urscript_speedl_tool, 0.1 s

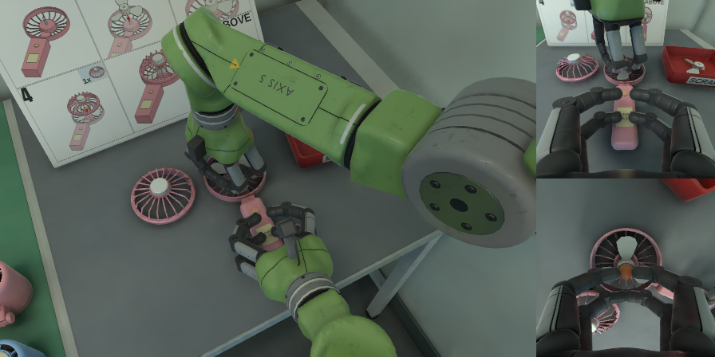R -72 576 371, 0 100 0, 79 0 -61, 12, tips 18 -13 130, 18 15 130, -18 5 130, -18 -6 129. L -11 560 280, -36 44 83, 92 0 40, 8, tips 18 12 131, 18 -12 131, -18 -12 131, -18 12 131. Base. Camera 604, -1 85 53, 100 1 0

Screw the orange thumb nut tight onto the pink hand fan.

speedl(in_tool([0.008, -0.041, 0.001, -0.01, 0.01, 2.25]), a=5) # right
rq_move(255) # right
set_thumb([0.000, 0.000, 0.000]) # right
set_index([0.000, 0.000, 0.000]) # right
set_middle([0.000, 0.000, 0.000]) # right
set_ring([0.000, 0.000, 0.000]) # right
speedl(in_tool([0.000, 0.000, 0.000, 0.00, 0.00, 0.00]), a=5) # left
rq_move(239) # left
set_thumb([0.000, 0.000, 0.000]) # left
set_index([0.000, 0.000, 0.000]) # left
set_middle([0.000, 0.000, 0.000]) # left
set_ring([0.000, 0.000, 0.000]) # left
set_base([0.000, 0.000, 0.00])
